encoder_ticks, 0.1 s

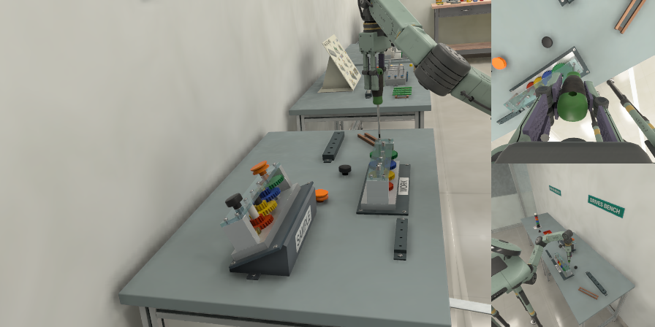R joints -33 116 57 97 57 115 150, 591 -159 273, 0 0 -100, -76 -65 0, 33. Torso joints 604. Base. Camera 915 1337 568, 5 -95 -32, -99 -2 -11
1672,3366,2696,3157,2692,3362,3749,33,604,0,0,2048

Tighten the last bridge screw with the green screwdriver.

1673,3363,2695,3160,2698,3362,3788,0,603,0,0,2048
